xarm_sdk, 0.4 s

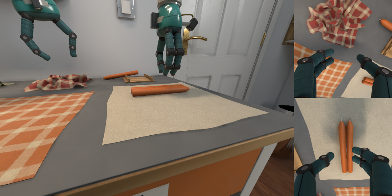R 487 -141 250, 1 0 -100, -100 -5 -1, 40, tips 0 -29 145, 12 28 147, -12 28 147. L 586 180 294, 8 -11 -99, 44 -89 13, 52, tips 0 41 146, 12 -29 147, -12 -29 147. Base. Head -12 20. Camera 180 -20 276, 92 -20 -34, -21 -98 0
right.set_servo_cartesian([486.7, -140.8, 250.2, -179.6, 0.3, -87.1])
right.set_gripper_position(270)
right.move_thumb(0.0, -29.0, 145.4)
right.move_index(11.5, 28.2, 146.5)
right.move_middle(-11.5, 28.2, 146.7)
left.set_servo_cartesian([585.9, 179.7, 293.7, 172.4, -1.5, 26.6])
left.set_gripper_position(354)
left.move_thumb(0.0, 41.0, 146.1)
left.move_index(11.5, -28.6, 147.0)
left.move_middle(-11.5, -28.6, 147.0)
base.move(0.0, 0.0, 0.0)
head.move(-12.1, 20.1)

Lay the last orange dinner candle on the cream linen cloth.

right.set_servo_cartesian([509.6, -176.4, 258.6, -179.7, 0.2, -87.1])
right.set_gripper_position(268)
right.move_thumb(0.0, -28.9, 145.3)
right.move_index(11.5, 27.9, 146.4)
right.move_middle(-11.5, 27.7, 146.4)
left.set_servo_cartesian([614.9, 145.7, 286.7, 168.5, -0.6, 39.6])
left.set_gripper_position(197)
left.move_thumb(0.0, 25.0, 145.1)
left.move_index(11.5, -20.6, 146.0)
left.move_middle(-11.5, -20.6, 146.0)
head.move(-12.0, 20.1)
